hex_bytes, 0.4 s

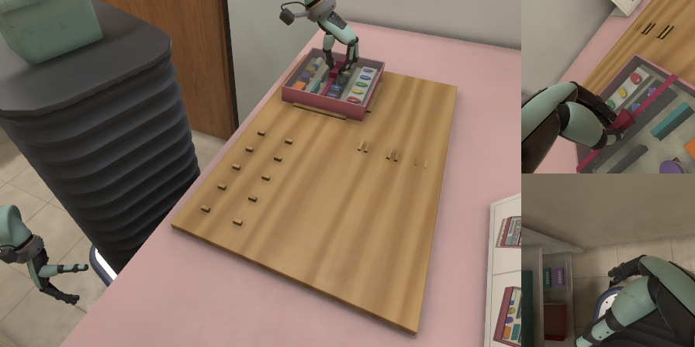R -427 704 312, 88 47 -3, -44 80 -41, 81, tips 13 -10 103, 18 89 104, 3 90 105. L 161 385 666, 3 100 2, -90 1 43, 9, tips 13 -28 105, 17 -49 105, 4 -50 105. Base. Camera 1255, -2 74 67, 100 2 0

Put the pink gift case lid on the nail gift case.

800800800800800800000800800800800800800800800800800800800800800800AC97FC8A280A7FF76280A7FF770809800800800
